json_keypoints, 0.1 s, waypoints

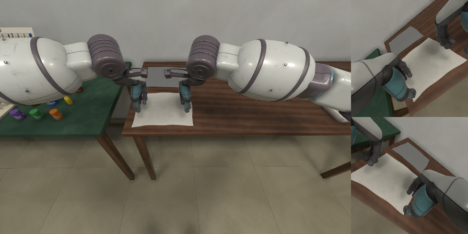R 664 -43 914, -18 -2 -98, 98 11 -18, 39, tips 21 29 153, 30 88 155, 5 88 154. L 662 156 916, -18 2 -98, -98 11 18, 39, tips 22 -28 153, 30 -88 155, 6 -88 154. Base. Head 0 49. Camera 233 1 1321, 66 0 -75, 0 -100 0
{"right": {"points": [685.2, -41.0, 1032.4, 635.2, -46.3, 919.5, 692.8, -40.0, 909.1], "thumb": [20.9, 28.6, 153.0], "index": [30.0, 87.8, 154.6], "middle": [5.4, 87.9, 154.4]}, "left": {"points": [683.8, 154.1, 1034.4, 633.3, 159.4, 921.7, 691.3, 152.9, 911.0], "thumb": [21.6, -27.9, 153.2], "index": [30.3, -87.7, 154.6], "middle": [5.6, -87.6, 154.4]}, "base": [0.0, 0.0, 0.000], "head": [0.003, 0.849]}

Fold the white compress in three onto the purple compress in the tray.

{"right": {"points": [685.8, -42.9, 1033.4, 635.8, -48.0, 920.5, 693.6, -41.7, 910.0], "thumb": [21.1, 29.6, 153.1], "middle": [5.5, 87.5, 154.4]}, "left": {"points": [683.3, 152.4, 1034.5, 633.3, 158.1, 921.6, 691.4, 151.7, 911.2], "thumb": [21.8, -27.9, 153.2], "index": [30.2, -87.3, 154.6], "middle": [5.6, -87.2, 154.3]}, "base": [1.0, 10.6, -0.001], "head": [0.004, 0.848]}
